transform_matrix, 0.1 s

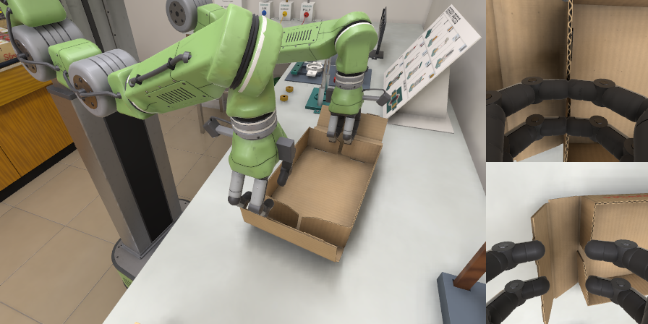R 555 -175 977, 3 20 -98, -3 98 20, 31, tips 19 -25 130, 18 22 130, -18 24 131, -18 -24 131. L 601 161 899, 10 0 -100, 2 -100 1, 0, tips 19 5 128, 18 -5 128, -18 -5 128, -18 5 128. Base. Camera 715 -486 1319, -43 66 -62, 85 53 -3
right matrix: -0.999 -0.028 0.025 0.555 -0.022 0.980 0.199 -0.175 -0.030 0.198 -0.980 0.977; gripper: 0.031; thumb: 0.019 -0.025 0.130; index: 0.018 0.022 0.130; middle: -0.018 0.024 0.131; ring: -0.018 -0.024 0.131
left matrix: 0.995 0.024 0.096 0.601 0.024 -1.000 -0.003 0.161 0.096 0.005 -0.995 0.899; gripper: 0.000; thumb: 0.019 0.005 0.128; index: 0.018 -0.005 0.128; middle: -0.018 -0.005 0.128; ring: -0.018 0.005 0.128
base: 0.000 0.000 0.000

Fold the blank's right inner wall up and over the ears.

right matrix: -1.000 -0.025 0.002 0.557 -0.023 0.944 0.330 -0.244 -0.010 0.330 -0.944 0.963; gripper: 0.033; thumb: 0.019 -0.025 0.131; index: 0.018 0.024 0.130; middle: -0.018 0.025 0.131; ring: -0.018 -0.025 0.131
left matrix: 0.996 0.024 0.085 0.598 0.024 -1.000 0.000 0.162 0.084 0.002 -0.996 0.883; thumb: 0.019 -0.010 0.118; index: 0.018 0.020 0.110; middle: -0.018 0.019 0.110; ring: -0.018 -0.019 0.110
